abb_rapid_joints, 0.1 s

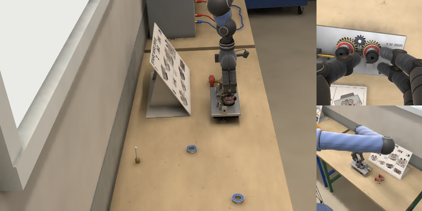R joints 80 55 -105 121 -73 -15 67, 566 -298 127, -2 1 -100, 5 100 1, 30, tips 0 -26 176, 15 26 178, -15 26 178. Torso joints 930. Base. Camera 829 1416 1124, 2 -85 -52, -100 3 -8
MoveAbsJ [80.3,54.9,-105.1,121.0,-72.9,-15.3,67.1], vmax, fine, tool0;
g_MoveTo 29.8;
Set_thumb [0.0,-26.4,176.4];
Set_index [15.2,25.9,177.9];
Set_middle [-15.2,25.8,177.9];
Set_torso [929.8];
Set_base [0.0,0.0,0.0];

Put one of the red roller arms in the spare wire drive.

MoveAbsJ [81.0,57.3,-104.1,121.2,-73.8,-14.5,72.6], vmax, fine, tool0;
Set_thumb [0.0,-26.7,176.5];
Set_index [15.2,25.9,178.0];
Set_middle [-15.2,26.4,177.3];
